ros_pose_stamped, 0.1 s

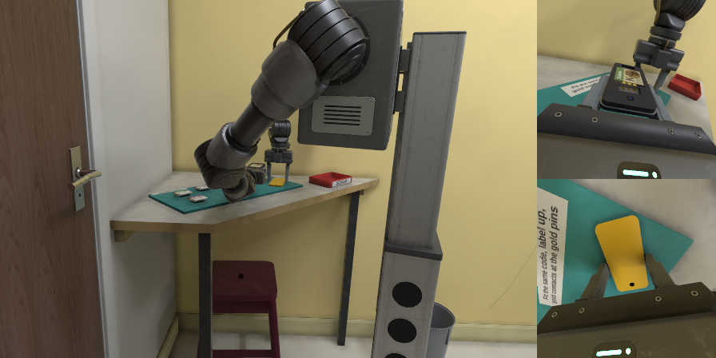R 380 -485 877, 0 0 -100, -99 -16 0, 61. L 428 -348 935, 16 -99 0, -99 -16 0, 58. Base. Camera -55 878 1214, 32 -92 -23, -94 -34 4
right_pose: {position: {x: 0.3803, y: -0.4845, z: 0.8771}, orientation: {x: -0.763, y: 0.647, z: 0.001, w: 0.001}}
right_gripper: {position: 0.0609}
left_pose: {position: {x: 0.4275, y: -0.3475, z: 0.9352}, orientation: {x: 0.540, y: -0.457, z: 0.539, w: 0.457}}
left_gripper: {position: 0.0576}
base: {forward: 0.0000, left: 0.0000, turn_left: 0.000}

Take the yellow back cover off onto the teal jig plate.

right_pose: {position: {x: 0.3803, y: -0.4836, z: 0.8748}, orientation: {x: -0.763, y: 0.647, z: 0.000, w: 0.002}}
right_gripper: {position: 0.0752}
left_pose: {position: {x: 0.4274, y: -0.3474, z: 0.9355}, orientation: {x: 0.539, y: -0.457, z: 0.540, w: 0.457}}
left_gripper: {position: 0.0477}
